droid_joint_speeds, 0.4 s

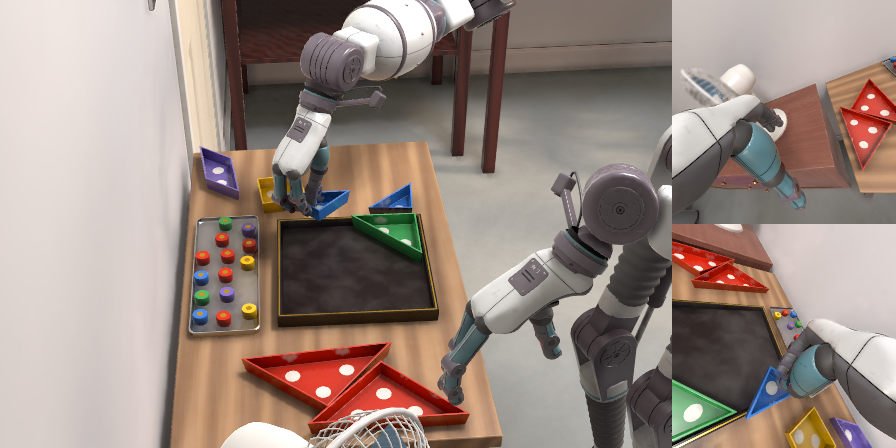R joints 21 47 -24 107 46 -65 5, 599 -299 84, -7 -3 -100, 91 41 -7, 0, tips 21 49 152, 30 67 154, 6 67 154. L joints 34 61 -32 123 41 -75 45, 591 317 247, 0 0 -100, -100 0 0, 119, tips 21 13 152, 30 -130 154, 6 -130 154. Torso joints 569. Base. Camera 1117 1041 1132, -31 -73 -61, -91 40 -1

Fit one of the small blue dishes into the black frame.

[0.06, -0.07, -0.05, -0.06, -0.05, -0.03, 0.02, 1.00, 0.000, 0.000, 0.000, 0.000, 0.000, 0.000, 0.000, 0.000, 0.000, 0.00, 0.00, 0.00, -0.01, 0.00, 0.01, 0.00, 0.00, 0.000, 0.000, 0.000, 0.000, 0.000, 0.000, 0.000, 0.000, 0.000, 0.000, 0.000, 0.000, 0.000]
